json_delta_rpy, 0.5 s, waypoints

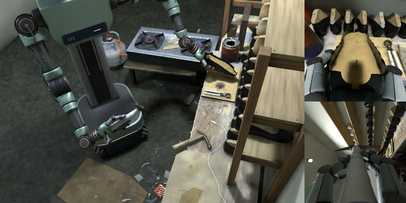R 495 19 227, 11 92 37, 5 37 -93, 18, tips 0 -17 145, 12 20 146, -12 18 147. L 276 694 107, 55 57 -61, 72 -69 0, 56, tips 0 36 145, 12 -40 146, -12 -34 146. Camera 1352 -122 1281, -63 22 -75, 43 90 -10

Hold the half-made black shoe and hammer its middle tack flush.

{"right": {"position": {"x": -0.2, "y": 0.0, "z": 1.0}, "rotation": {"roll": 0.4, "pitch": -0.1, "yaw": 0.0}, "grip": 0.03, "thumb": {"thumb_x": 0.0, "thumb_y": 21.5, "thumb_z": -10.9}, "index": {"index_x": 0.0, "index_y": -18.9, "index_z": -7.0}, "middle": {"middle_x": 0.0, "middle_y": -19.7, "middle_z": -7.7}}, "left": {"position": {"x": 2.1, "y": -4.3, "z": 13.0}, "rotation": {"roll": 1.4, "pitch": -1.0, "yaw": 0.0}, "grip": 0.33, "thumb": {"thumb_x": 0.0, "thumb_y": -25.3, "thumb_z": -6.8}, "index": {"index_x": 0.0, "index_y": 19.8, "index_z": -3.1}, "middle": {"middle_x": 0.0, "middle_y": 20.8, "middle_z": -4.9}}}
